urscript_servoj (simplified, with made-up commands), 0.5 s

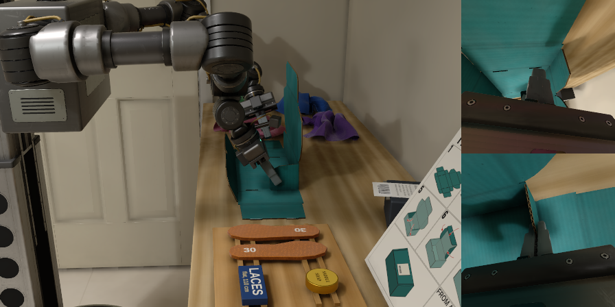R joints 95 7 -119 104 -65 -35 6, 570 -79 34, 56 0 -83, 0 -100 0, 2. L joints 96 47 -124 99 -21 10 46, 579 226 53, 26 -59 -76, 94 -2 33, 0. Torso joints 693. Base. Camera 423 -1281 538, 3 94 -34, 100 -3 -1
right: servoj([1.6542, 0.1225, -2.0730, 1.8132, -1.1372, -0.6185, 0.1122])
right: rq_move(250)
left: servoj([1.6708, 0.8286, -2.1707, 1.7250, -0.3601, 0.1803, 0.8049])
left: rq_move(255)
set_torso([0.693])
set_base([0.000, 0.000, 0.0000])

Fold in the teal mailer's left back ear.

right: servoj([1.6476, 0.1228, -2.0740, 1.8003, -1.1271, -0.6068, 0.0932])
right: rq_move(255)
left: servoj([1.6226, 0.6978, -2.1422, 1.3071, -0.4071, 0.5071, 0.7495])
set_base([0.000, 0.000, -0.0001])
